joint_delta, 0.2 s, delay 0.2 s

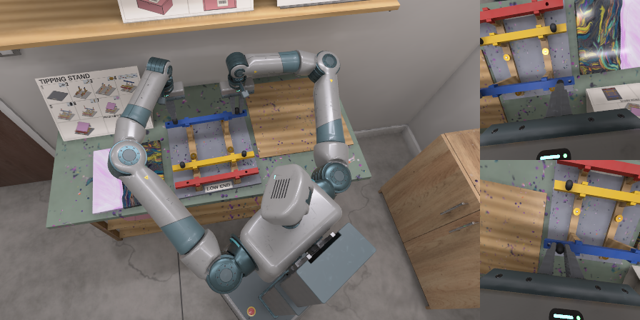R joints 108 42 -89 106 -74 99 -88, 565 -218 184, 0 0 -100, 46 89 0, 21. L joints 115 9 -104 65 116 -92 27, 689 18 217, 0 0 -100, 46 89 0, 0. Torso joints 606. Base. Camera -43 283 1228, 35 -30 -89, -63 -77 1

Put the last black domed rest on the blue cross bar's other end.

R499499500499500499500511 L500500500500500500500501
